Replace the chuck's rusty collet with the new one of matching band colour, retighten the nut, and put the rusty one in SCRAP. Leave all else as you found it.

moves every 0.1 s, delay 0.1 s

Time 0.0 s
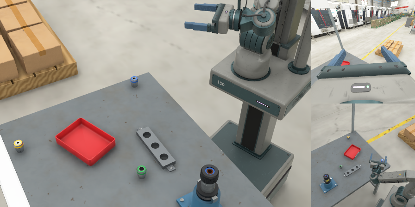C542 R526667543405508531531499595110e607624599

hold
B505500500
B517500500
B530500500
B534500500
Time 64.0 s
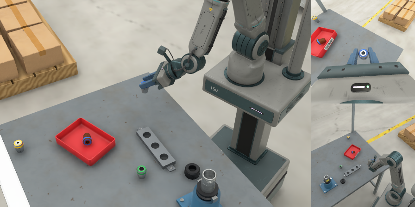C542 R487742545422559521526499597032e563630558

R520481445500484500500
R520481445499483500500
R520481444499483500500
R520482443500482500500
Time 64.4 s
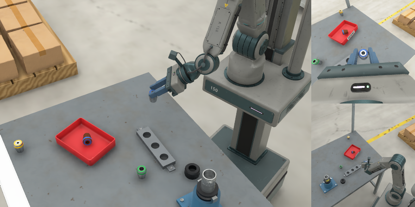C542 R495735523419559502503500600032e572627561

R520482443500482500500
R520483444500482500500
R521483444500482500500
R522483444499482500500
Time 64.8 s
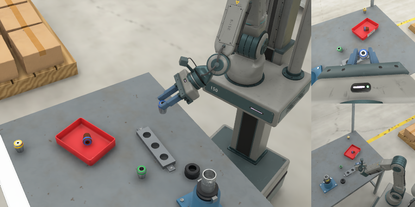C542 R504727500421559483478500598032e576626562

R522483443499482500500
R522483444500482500500
R522484444500483500500
R522485444499483500500
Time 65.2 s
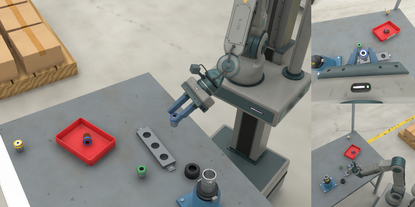C542 R513721477428559464455500589032e578627560

R523485444499484500500
R522485444500485500500
R523486444500486500500
R523487444499486500500
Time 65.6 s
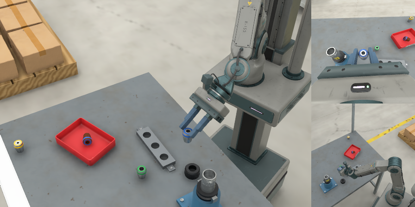C542 R523715454438560449437500577032e577628555

R523488445499487500500
R521490448499489500500
R519493452500492500500
R514498465500494500500
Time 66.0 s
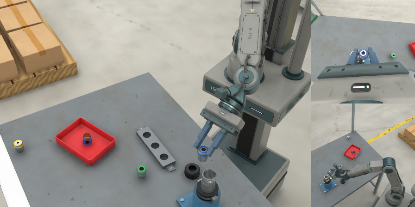C542 R532711433447559439425500566032e574632545

R509502479
R504502492499498501500
hold
hold
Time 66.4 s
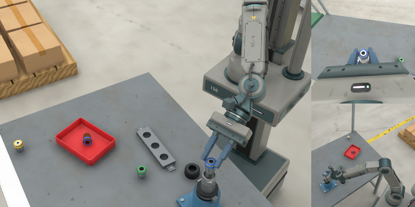C542 R536711425450559437422500562032e573635539

hold
hold
hold
R500506500
R500514500
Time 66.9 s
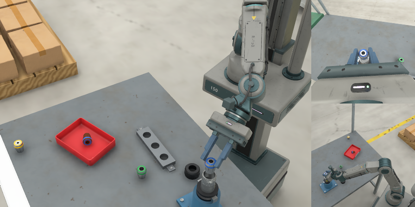C542 R535711425450559437422500562032e573635539

R501522500
R501524500
R501520500
R500513500
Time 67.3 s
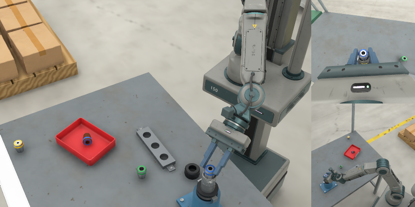C542 R536720424450559437422500562032e573637536

R500506501
hold
R500501500
R500501500500500499500
hold
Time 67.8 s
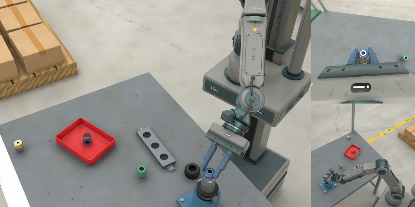C542 R536722425449559437422500562032e572638534

R500501500500500499540
R500501500500500500540
R500501500500500500531
hold
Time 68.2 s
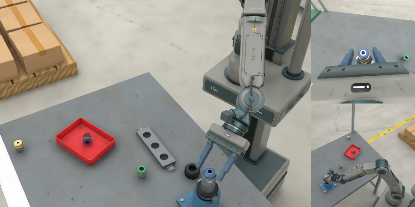C542 R536722424450559437422501562072e572638534

R500499500
R499493500
R499486501501500500500
R498478506502500498500
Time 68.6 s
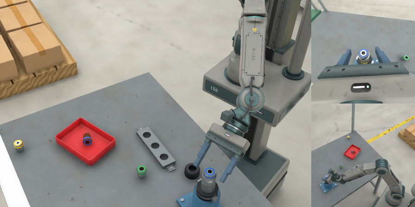C542 R536722424450559437422500562074e572638534

R497473513505501496500
R494476525508501493500
R492486536510500490500
R490501543512500489500
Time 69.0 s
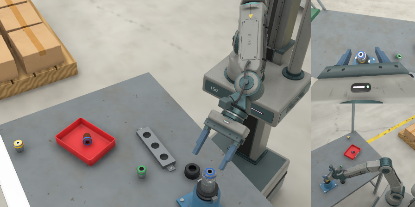C542 R534712430452565441422500563074e572634542

R491513543514501488500
R493523538515501487500
R495530534515501487500
R496535529515501487500
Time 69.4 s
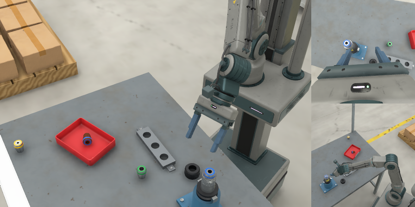C542 R531716446464581455423501564074e567631551

R497537525515501487500
R498539520514501487500
R499542518514501488500
R500544515514501488500
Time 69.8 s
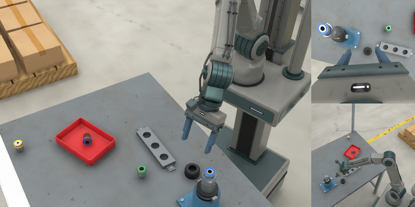C542 R529730457479594473424502565074e558635549

R500546512514501488500
R501547510513501489500
R502544507511501491500
R502533504508500494500
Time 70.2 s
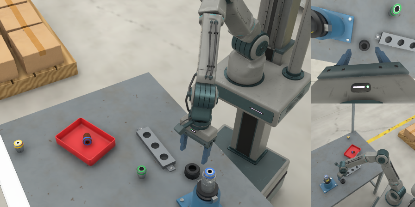C542 R529749462495600492425501566074e546645541

R500521502504500497500
R500510501
R500503500500500500500
hold
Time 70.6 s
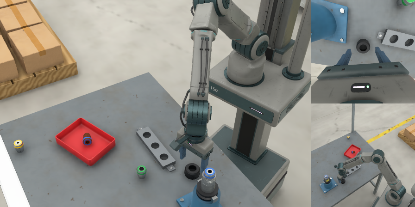C542 R530759463500600500425500567074e541651535

R500500500
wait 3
R500505501
R500511501
R500520501
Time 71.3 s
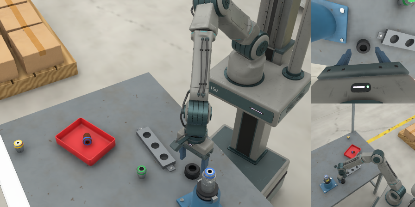C542 R530759463500600500425500566074e541651535

R501525500
R501523500
R500516500
R500507501
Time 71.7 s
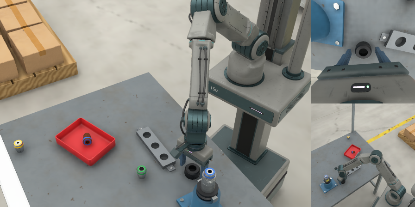C542 R530768463500600500425500566074e539655532

hold
R500500500
hold
hold
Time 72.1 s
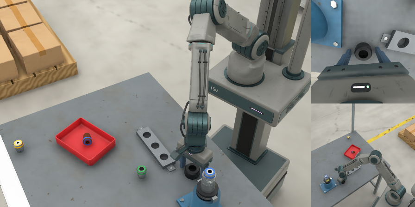C542 R530770463500600500425500566074e539656531

hold
R500500500500500500460
R500500500500500500460
R500500500500500500460
R500500500500500500490
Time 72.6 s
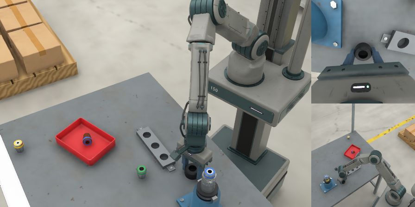C542 R530770463500600500425500566049e538656531

R500500500500500500490
R500500500500500500490
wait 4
R500494500
R500486500500499500500
R500471499500497500500
R500459498500495500500
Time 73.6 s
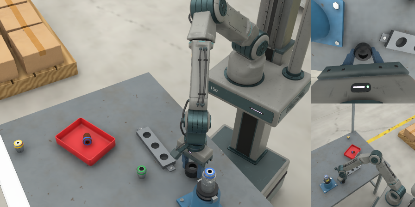C542 R530767463500600500425500566050e539655532

R500450496500493500500
R501447495500491500500
R502446492501489500500
R502446488501489500500
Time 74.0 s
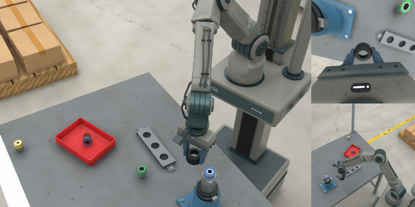C542 R530747462500600500418500557050e542648538

R503448483500488500500
R504450479500488500500
R505453474500488500500
R506458467500488500500
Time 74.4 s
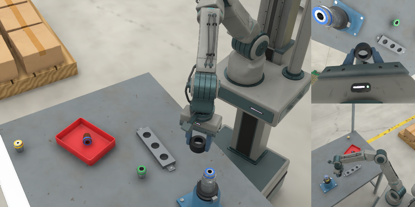C542 R532726454500600500410500543050e545646539

R507467459500489500500
R509478453500490500500
R509492452500491500500
R508504457500493500500
